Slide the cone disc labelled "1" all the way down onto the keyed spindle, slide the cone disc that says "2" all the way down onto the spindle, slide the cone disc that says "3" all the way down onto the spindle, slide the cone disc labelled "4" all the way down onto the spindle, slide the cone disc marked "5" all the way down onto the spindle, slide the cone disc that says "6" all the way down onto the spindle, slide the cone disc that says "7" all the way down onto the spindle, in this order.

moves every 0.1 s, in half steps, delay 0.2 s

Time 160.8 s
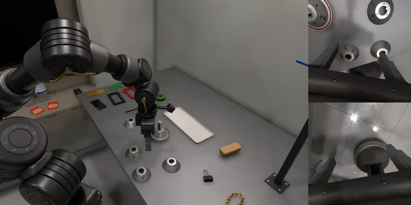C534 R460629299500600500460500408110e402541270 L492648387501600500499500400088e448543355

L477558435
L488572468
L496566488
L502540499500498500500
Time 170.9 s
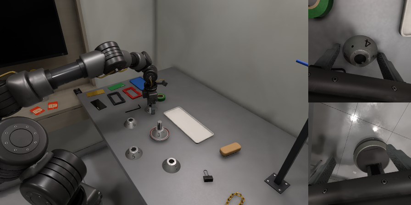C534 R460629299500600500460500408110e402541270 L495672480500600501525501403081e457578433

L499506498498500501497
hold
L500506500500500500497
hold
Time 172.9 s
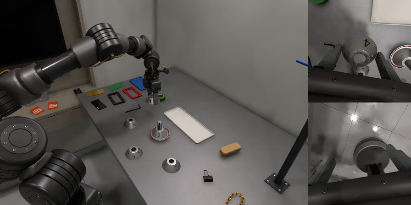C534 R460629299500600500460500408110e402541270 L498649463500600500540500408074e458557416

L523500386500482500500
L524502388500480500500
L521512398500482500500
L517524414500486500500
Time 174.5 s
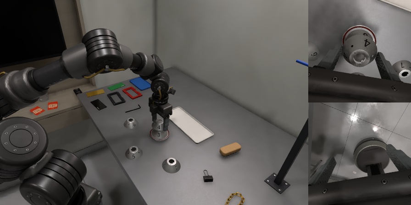C534 R460629299500600500460500408110e402541270 L505657428500600500558500418074e462556391

L500508500
L500508500
hold
hold
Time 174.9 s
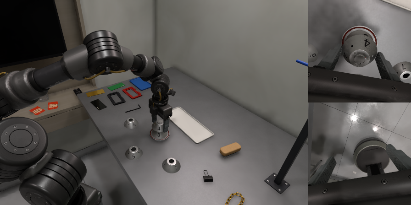C534 R460629299500600500460500408110e402541270 L505659428500600500558500418074e463557391

hold
L500514500
L500528500
L498536501
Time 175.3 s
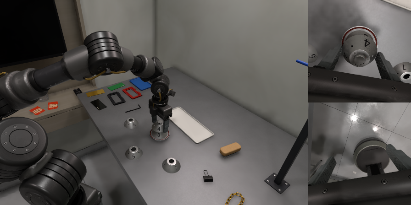C534 R460629299500600500460500408110e402541270 L505660428500600500558500418074e463558391

L499534498
L499526498
L500516500502500499514
hold
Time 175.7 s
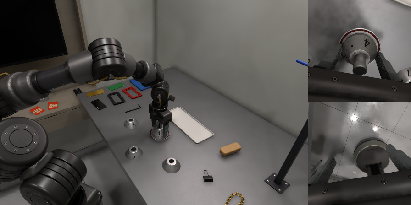C534 R460629299500600500460500408110e402541270 L505667428500600500558500418074e465563391

hold
hold
hold
hold
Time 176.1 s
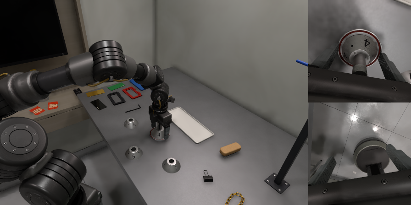C534 R460629299500600500460500408110e402541270 L505668428500600500558500418088e465563391

L499470498
L497438499500502500500
L491416491500512500500
L477416478500522500500
L450436449500534500500
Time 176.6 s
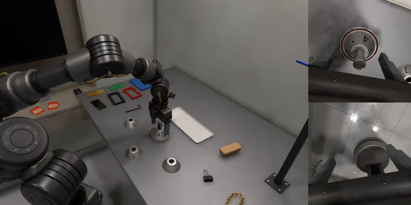C534 R460629299500600500460500408110e402541270 L505658427500600500555500417088e462556389

L423462423501542502500e467452404
L406482405501544502500
L403498402500544500500
L415526416498544501500
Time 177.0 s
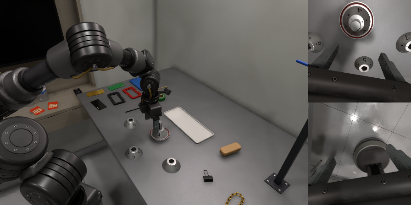C534 R460629299500600500460500408110e402541270 L491648414501600501531500405088e455546371

L435552437499540503500
L463570465499526503500
L485572485499514503500
L496546497
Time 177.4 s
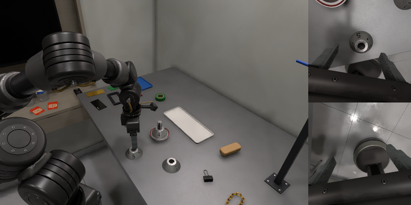C534 R460629299500600500460500408110e402541270 L478657400500600500505500400088e453551356

L498518501
hold
hold
hold
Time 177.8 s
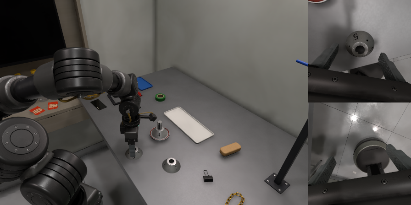C534 R460629299500600500460500408110e402541270 L477663400500600500503500400088e456555356

L502518499e505508502
L502534499502500499497e511520503
L500542500e514530504
L499538498e513530502
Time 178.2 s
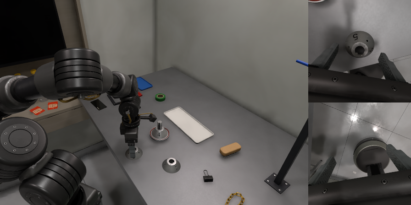C534 R460629299500600500460500408110e402541270 L477666400500600500503500400088e457557356

L500530500500500500497e510524502
L500518500e507516501
L500510500
hold
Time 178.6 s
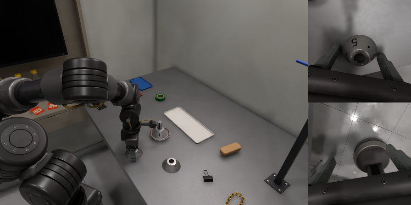C534 R460629299500600500460500408110e402541270 L477672400500600500503500400081e459562357

L500506500500500500500
L500506500500500500497
hold
L500506500500500500497
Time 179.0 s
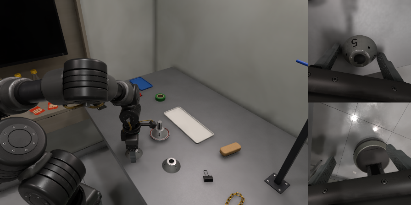C534 R460629299500600500460500408110e402541270 L477672400500600500503500400078e459562357

hold
L500506500500500500497
hold
L500506500500500500497
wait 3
L500488500
L500468500500498500500
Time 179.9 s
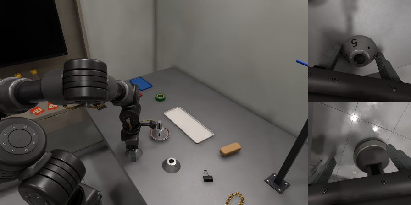C534 R460629299500600500460500408110e402541270 L477672400500600500503500400074e459562357

L500440500500486500500
L501422502500468500500
L511418512500440500500
L525426525500418500500
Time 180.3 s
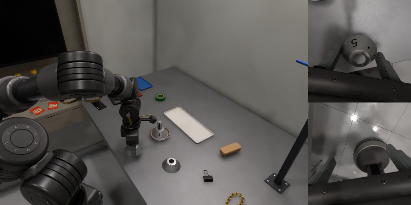C534 R460629299500600500460500408110e402541270 L477662400500600500513500401074e455554356

L540446542500404500500e492454554
L553464553500400500500e504470571
L559482559500398500500e513486579
L562492560500398500500e516498582
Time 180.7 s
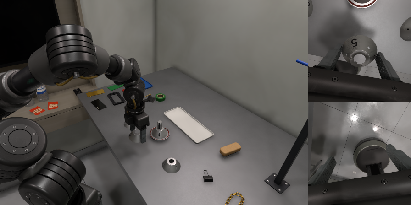C534 R460629299500600500460500408110e402541270 L485650408500600500570500429074e453544366

L562498560500398500500e517504586
L562502560500398500500e513508588
L558510558500410500500
L553520553501426497500
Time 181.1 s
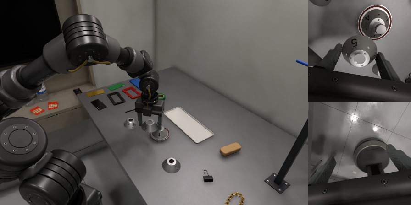C534 R460629299500600500460500408110e402541270 L498649420499600500600501493074e456545384

L535534536501454497500
L516540517502478499500
L504528503
hold
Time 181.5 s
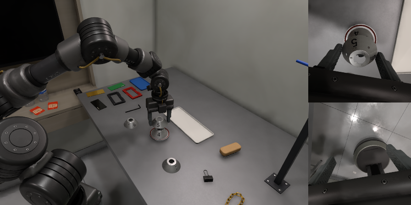C534 R460629299500600500460500408110e402541270 L505655428500600500596500529074e460551394

L499500498499500498500
hold
hold
L500502500
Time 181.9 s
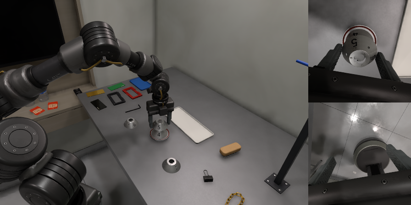C534 R460629299500600500460500408110e402541270 L505657428500600500595500530074e460552395

L498504501
L498506501
L498508501
L500508500
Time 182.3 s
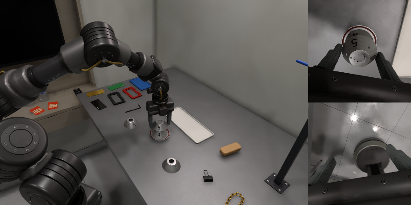C534 R460629299500600500460500408110e402541270 L505658428500600500595500530074e460552395

L500508500e505510493
hold
hold
L500500500
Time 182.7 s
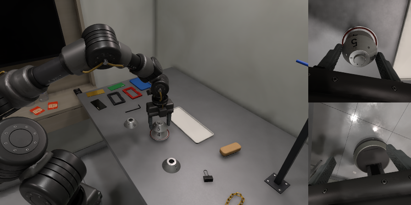C534 R460629299500600500460500408110e402541270 L505659428500600500595500530074e461554394

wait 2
L500514500
L500526500
L500534500e512530493
L500532500e514534488
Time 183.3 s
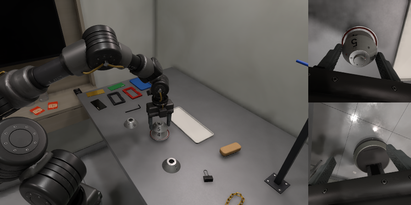C534 R460629299500600500460500408110e402541270 L505661428500600500595500530074e462556394

L500524500
L500514500500500500514
L499506498
hold
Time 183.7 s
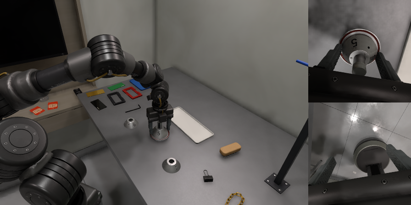C534 R460629299500600500460500408110e402541270 L505667428500600500595500530074e464561393

hold
L500500500
hold
hold
L500474500
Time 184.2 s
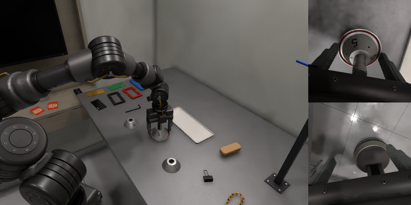C534 R460629299500600500460500408110e402541270 L505667428500600500595500530088e464561393

L497448499
L496424500500504500500
L486418508500510500500
L462430522500516500500
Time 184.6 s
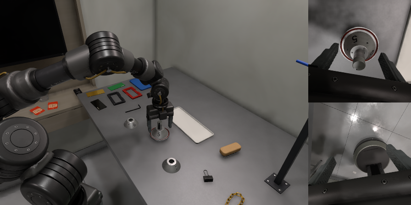C534 R460629299500600500460500408110e402541270 L505659428500600500596500529088e462555392

L430452539500520500500
L407476554500522500500
L394490561501522502500
L392500562501522502500
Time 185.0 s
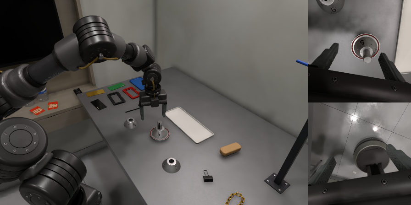C534 R460629299500600500460500408110e402541270 L493648435501600500599499516088e457546392

L400510558501522502500
L422536546500520500500
L447562533500516500500
L471570518501510502500
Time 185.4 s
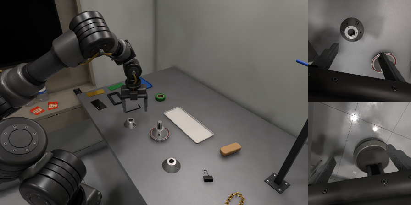C534 R460629299500600500460500408110e402541270 L473650447501600500600499501088e457546396

L489562506501506502500
L498536501
L499514498
hold
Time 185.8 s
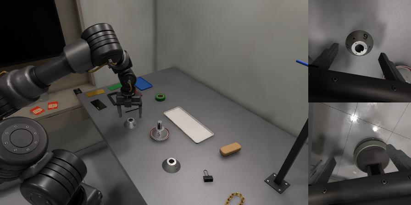C534 R460629299500600500460500408110e402541270 L470663449500600500600500496088e461555400

hold
hold
L500516500500502500500
L500534500500504500497
